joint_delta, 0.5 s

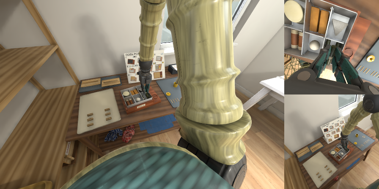R joints 150 3 -16 125 11 -28 -16, 570 -364 134, -4 1 -100, -16 -99 0, 16. Torso joints 582. Head -33 46. Camera 118 -45 651, 59 -38 -72, -54 -84 0

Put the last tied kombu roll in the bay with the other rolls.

R465516508503499547494498 E501500
